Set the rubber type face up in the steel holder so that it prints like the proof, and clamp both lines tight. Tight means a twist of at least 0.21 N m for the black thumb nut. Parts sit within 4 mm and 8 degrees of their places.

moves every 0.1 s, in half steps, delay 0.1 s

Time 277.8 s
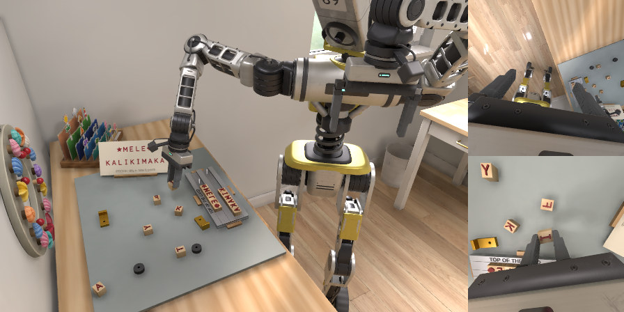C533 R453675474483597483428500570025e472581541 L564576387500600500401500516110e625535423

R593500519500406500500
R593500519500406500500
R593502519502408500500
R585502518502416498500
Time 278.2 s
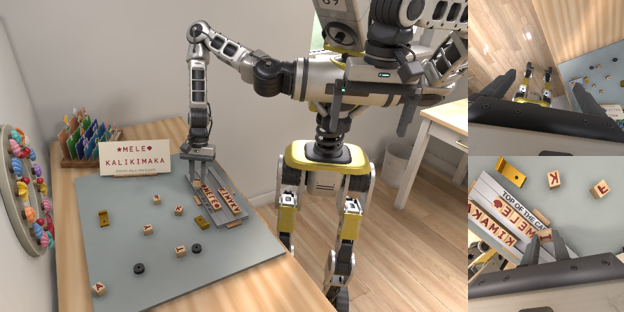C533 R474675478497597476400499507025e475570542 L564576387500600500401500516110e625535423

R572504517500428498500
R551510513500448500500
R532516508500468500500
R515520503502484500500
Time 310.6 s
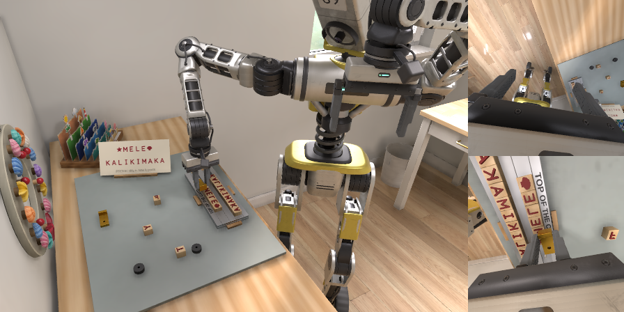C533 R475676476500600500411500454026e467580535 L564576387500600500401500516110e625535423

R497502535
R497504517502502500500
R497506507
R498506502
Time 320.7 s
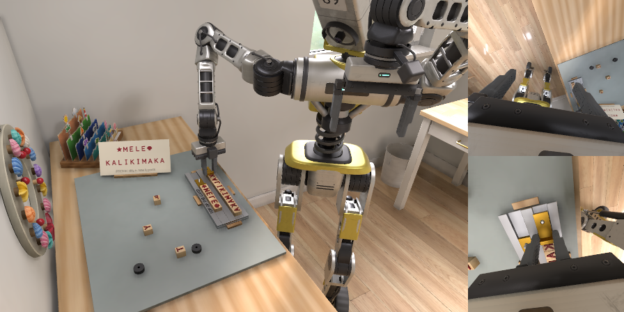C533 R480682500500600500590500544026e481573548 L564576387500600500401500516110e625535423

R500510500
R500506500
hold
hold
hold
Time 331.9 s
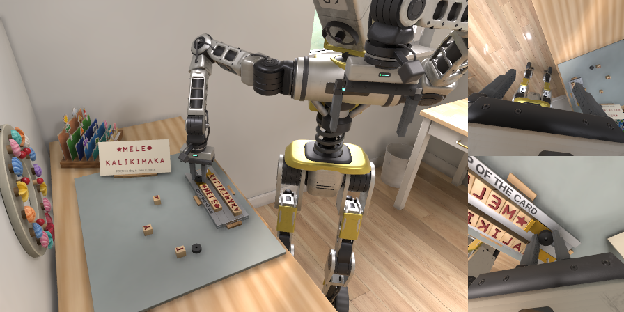C533 R471683491500600500404500530026e477583547 L564576387500600500401500516110e625535423

R500506500500608500500e498502498
R500506500500606500500e495498497
R500506500500606500500e498502500
R500506500498606500500e500502500
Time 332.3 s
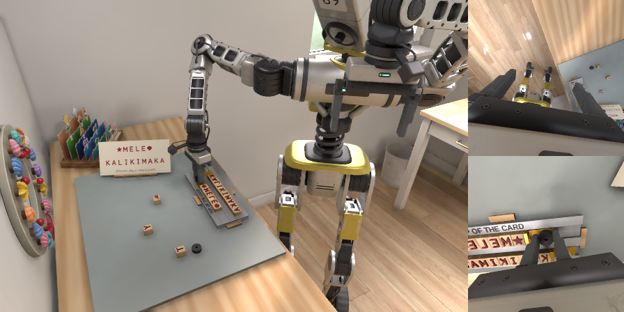C533 R471683491500600500454500589026e477583547 L564576387500600500401500516110e625535423

R500506500498608500500e497498496
R500506500500608500500e500504502
R500506500500606498500e503510504
R500506500500606498500e498500500
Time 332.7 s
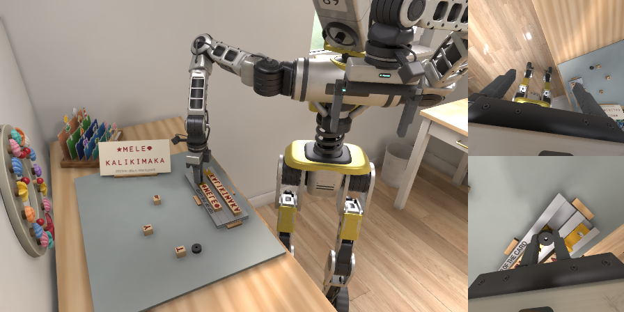C533 R471683491499600500530500595026e478583547 L564577387500600500401500516110e625536423

R500506500500608500500
R500506500500604500500
R500506500500584500500
R500506500500562500500
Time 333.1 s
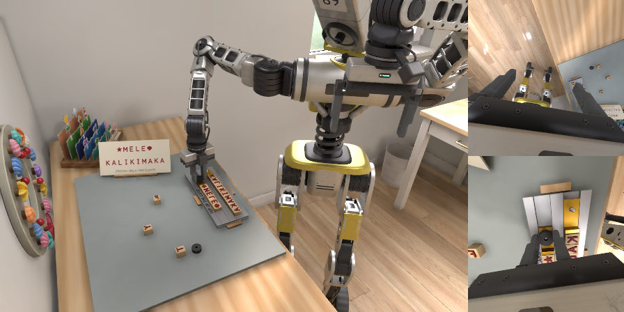C533 R471683491500600500588500547026e479585549 L564576387500600500401500516110e625535423

R500506500498534500500
R500504500500512500500
hold
hold
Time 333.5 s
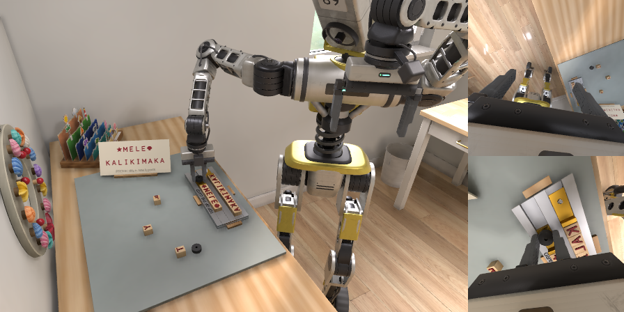C533 R471683491500600500598500520026e481588550 L564576387500600500401500516110e625535423

R500506500500502500510
R500506500500502500508
R500502498500498500500
R500496500500484500500
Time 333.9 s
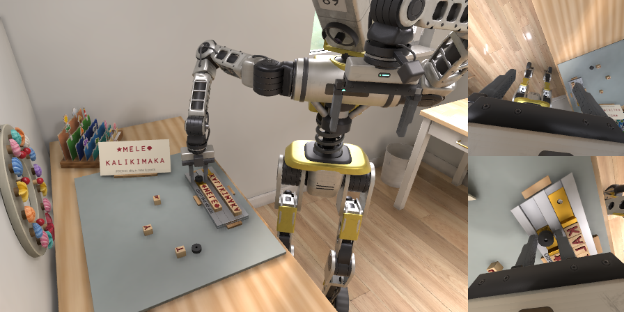C533 R471684491500600500598500519036e481588550 L564576387500600500401500516110e625535423

R500496502500464500500
R500498502500434500500
R500498500500408500500
R500500500500396500500e477464478
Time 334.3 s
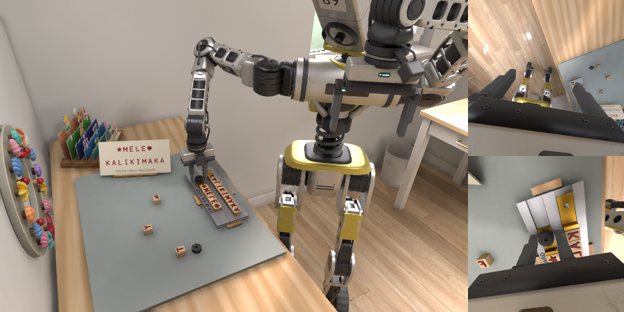C533 R471683491500600500589500546034e479585548 L564576387500600500401500516110e625535423

R500500500500394500500
R500500502500394500500
R500500500500394500500e481472473
R500500500500394500500
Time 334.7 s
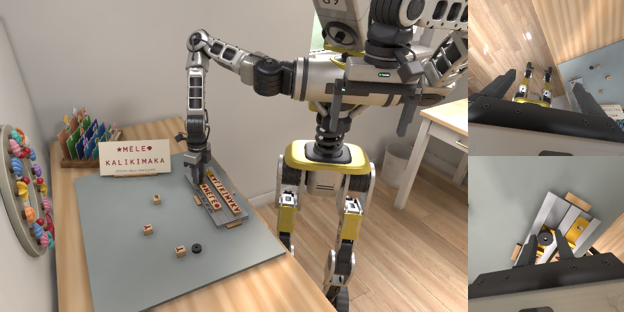C533 R471683491500600500531500595034e474577542 L564576387500600500401500516110e625535423

R500500500500394500500
R500500500500394500500
R500500500500394500500e484476470
R500500500500394500500
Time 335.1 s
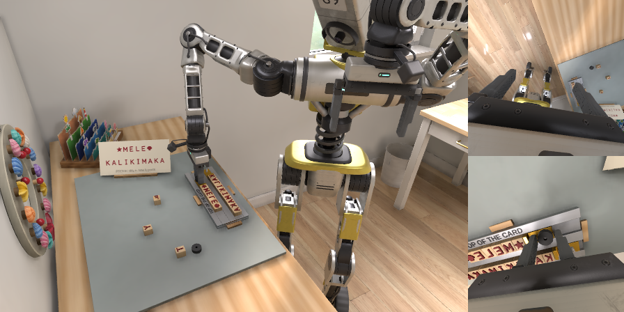C533 R471683491500600500454500589034e470571536 L564576387500600500401500516110e625535423

R500500500500394500500
R500500500500394500500
R498500500500394500500
R500500500500394500500e491486473
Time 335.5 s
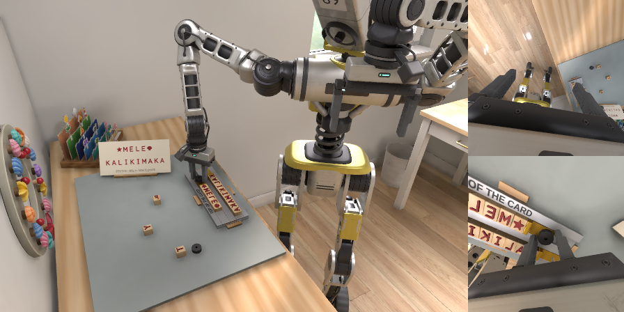C533 R471683491500600500404500529034e466566529 L564576387500600500401500516110e625535423

R500500500500394500500
R500500500498394500500
R500500500500394500500
R500500498500394500500
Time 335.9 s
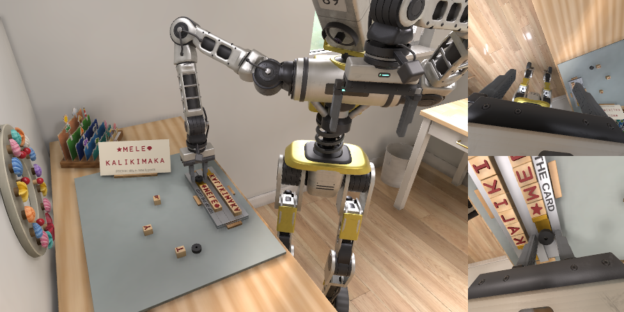C533 R471683491500600500412500452034e464563522 L564576387500600500401500516110e625535423

R500500500500394500500
R498500500500394500500
R500500500500394500500
R500500500500394500500
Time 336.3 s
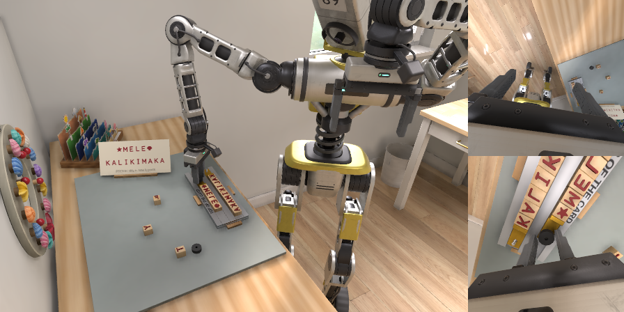C533 R471683491500600500473500404034e462560514 L564576387500600500401500516110e625535423

R500500500500394500500
R500500500500394502500
R500500500500394502500
R500500500500394500500e496494478
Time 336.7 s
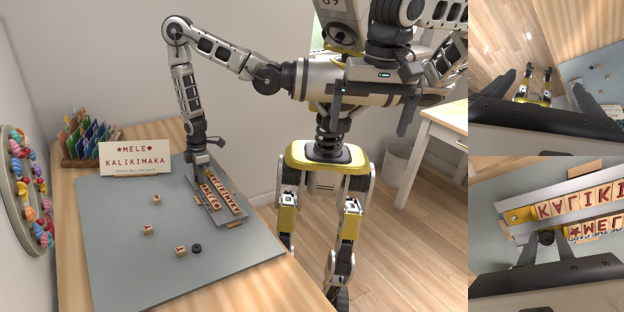C533 R471683491500600500550500414034e461558507 L564576387500600500401500516110e625535423

R500500500500396500500e498498488
R498500500500396500500e500500498
R500500500500398500500e500498500
R500500500500416500500
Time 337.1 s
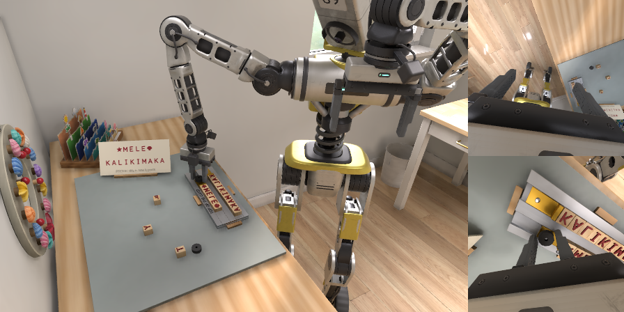C533 R471683491500600500597500475034e461558504 L564576387500600500401500516110e625535423

R500500500500438500500e500498490
R498500500500468500500
R500500500500490500500
hold
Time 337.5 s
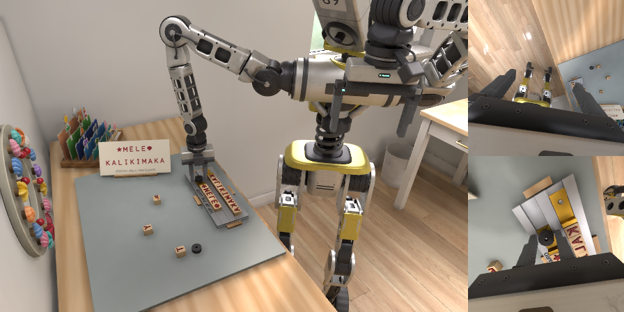C533 R471683491500600500598500522034e461557502 L564577387500600500401500516110e625535423

R500500500500500500466
hold
hold
hold
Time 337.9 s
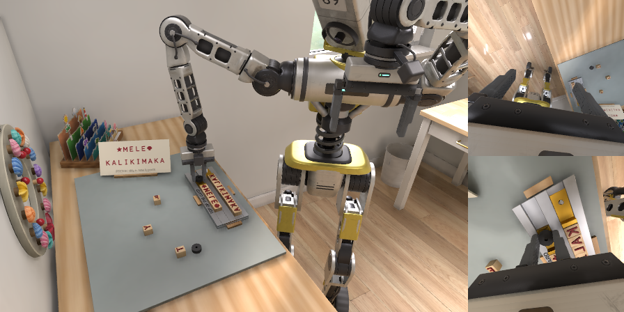C533 R471683491500600500597500523026e461557502 L564576387500600500401500516110e625535423

R500500500500504500500
R500500500500518500500
R500500500500536500500
R500500500500566500500
R498500500500592500500
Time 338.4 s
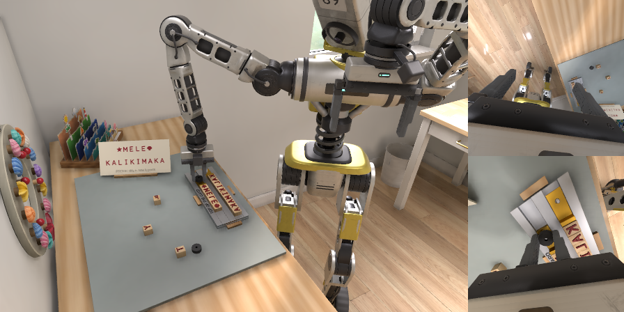C533 R471683491500600500600500509026e461557503 L564576387500600500401500516110e625535423

R498500500500604500500
R498500500500606500500
R498500500500608500500
R498500500500608500500
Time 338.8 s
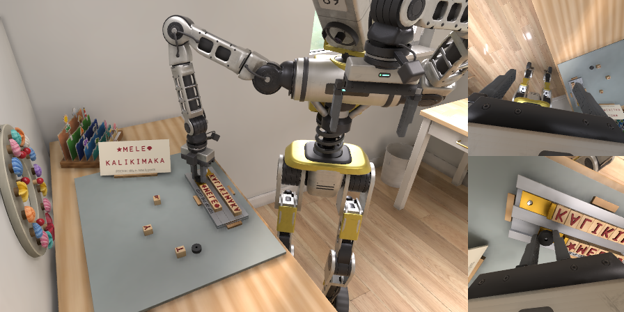C533 R471683491500600500580500440026e462559511 L564576387500600500401500516110e625535423

R498500500500606500500
R498500500500606500500
R498500502500608500500
R498500502498608500500
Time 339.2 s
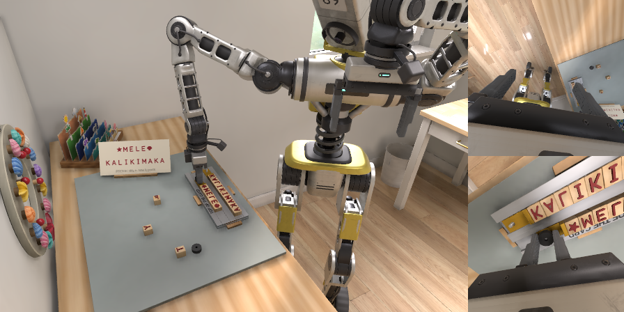C533 R471683491500600500512500401026e463562519 L564576387500600500401500516110e625535423

R498500502498608500500
R498500502500606500500
R498500502500606500500e513518538
R498500502498608500500
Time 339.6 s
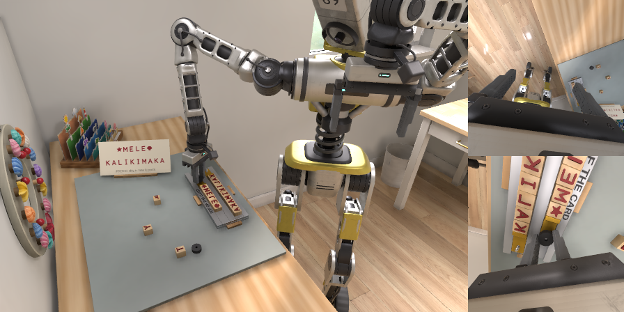C533 R471683491500600500437500422026e465565525 L564576387500600500401500516110e625535423

R498500502498608500500
R499500504500608500500
R499500504500608500500e517520533
R499500504500608500500
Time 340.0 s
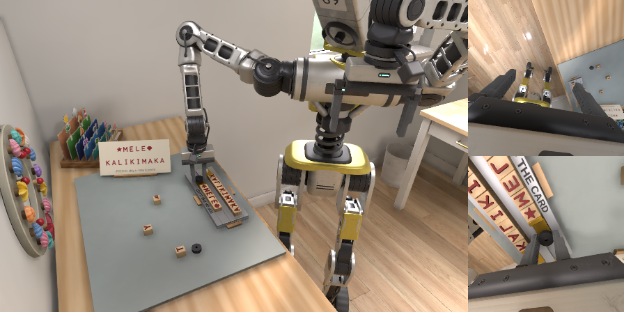C533 R471683491500600500400500491026e468569533 L564576387500600500401500516110e625535423

R501500504500606500500e521528535
R501500504500606500500
R501500504500608500500
R501500504500608500500e522530530
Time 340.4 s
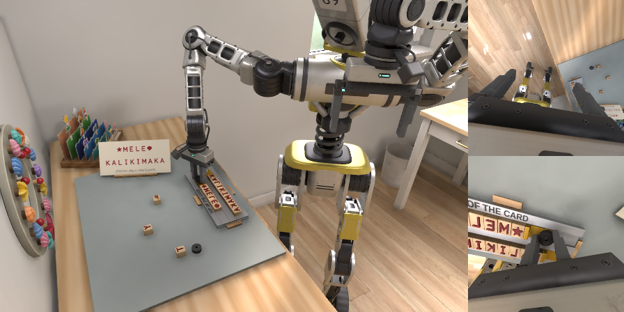C533 R471683491500600500424500565026e472575540 L564577387500600500401500516110e625535423

R501500504500608500500
R502500502500608498500
R502500502500606498500e516520517
R502500502500606498500e505506505
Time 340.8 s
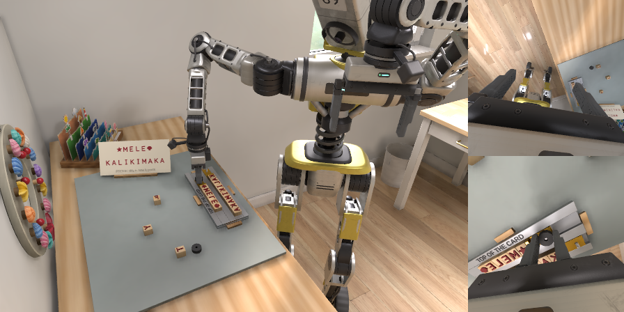C533 R471683491500600500495500600026e477581546 L564576387500600500401500516110e625535423

R502500502500608498500e502502502
R502500502500608498500e502502502
R502500502500608498500
R502500500500604500500
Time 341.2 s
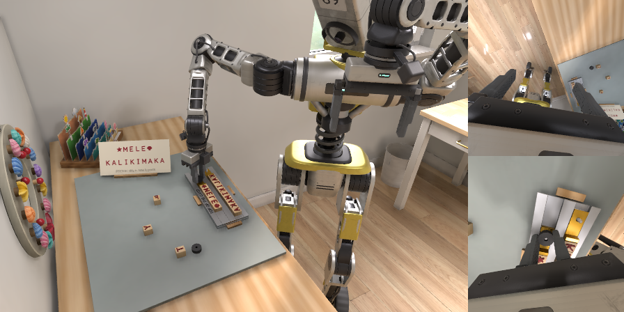C533 R471683491500600500568500573026e478583547 L564576387500600500401500516110e625535423

R502500500500584500500
R502500500500560498500
R500500500500534498500
hold
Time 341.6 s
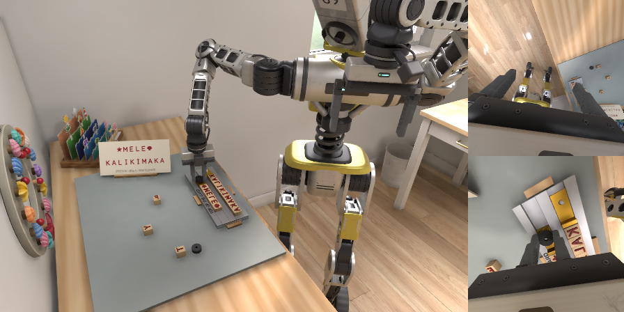C533 R471683491500600500598500519026e481588550 L564576387500600500401500516110e625535423

hold
R500500500500500500510
R500500500500500500508
hold
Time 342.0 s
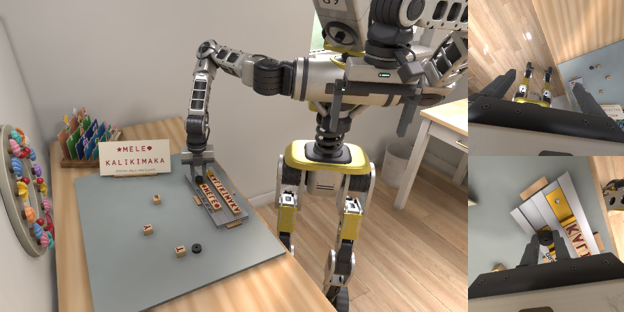C533 R471683491500600500599500513030e482588551 L564576387500600500401500516110e625535423

hold
R500500500500494500500
R500500500500466500500
R500500500500434500500
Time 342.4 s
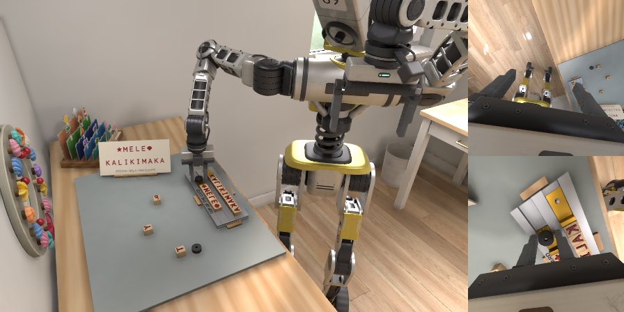C533 R471683491500600500599500515034e481588550 L564576387500600500401500516110e625535423

R500500500500410500500
R500500500500398500500e477466478
R500500500500392500500
R500498500500390500500
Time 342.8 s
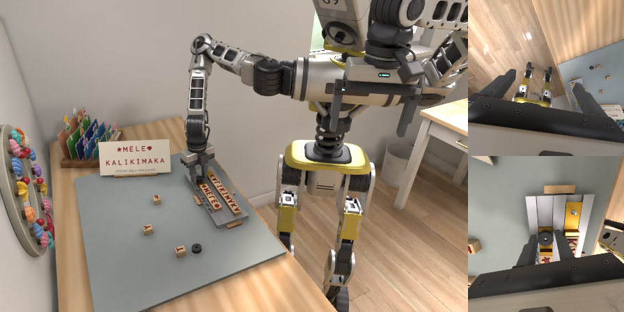C533 R471683491500600500572500569034e477581546 L564576387500600500401500516110e625535423

R500500500500390500500e478470470
R500500500500390500500
R498500500500392502500
R500500500500392500500
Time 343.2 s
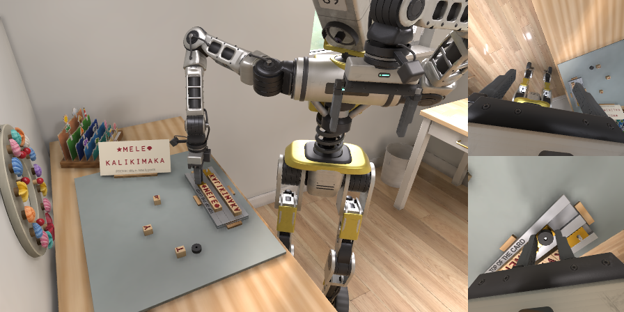C533 R471683491500600500499500600034e472574539 L564576387500600500401500516110e625535423

R500500500500390500500e487480474
R500500500500390500500
R500498500500392500500
R500500500500392500500
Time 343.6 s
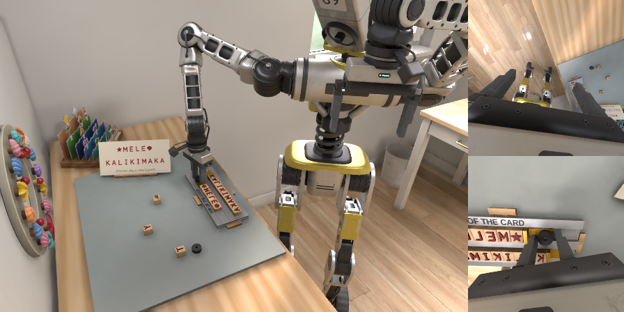C533 R471683491500600500426500567034e468569533 L564576387500600500401500516110e625535423

R500500500500390500500
R500500500500390500500
R500500500500390500500
R500500500500392500500
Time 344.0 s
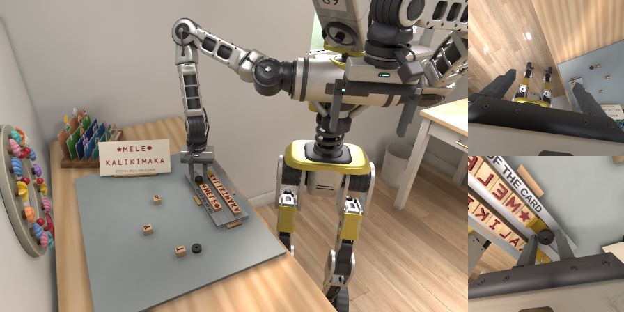C533 R471683491500600500400500492034e465565525 L564576387500600500401500516110e625535423

R500500500500392500500
R500500500500392500500
R500500500500390500500
R498500500500390500500
